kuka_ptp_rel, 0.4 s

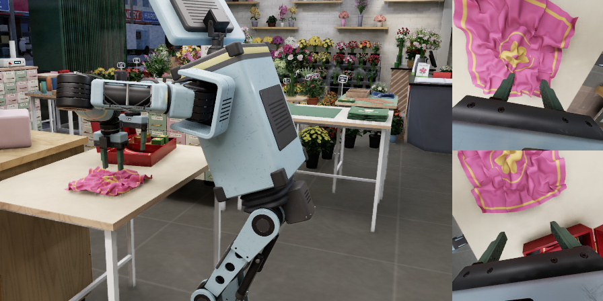R joints 101 18 -81 99 81 -91 -11, 456 -10 105, 1 11 -99, 100 1 1, 90. L joints 122 45 -111 121 90 -73 -14, 407 182 81, -1 -3 -100, -100 -1 1, 53. Torso joints 443. Base. Camera -511 1417 525, 36 -90 -25, -93 -37 2

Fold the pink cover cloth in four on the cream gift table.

R: PTP_REL {A1 -0.77, A2 -6.10, A3 -0.65, A4 -4.95, A5 -1.63, A6 0.93, A7 1.05}
L: PTP_REL {A1 0.06, A2 7.37, A3 1.49, A4 -7.37, A5 3.63, A6 -1.35, A7 -15.10}
L: GRIP(89.6)
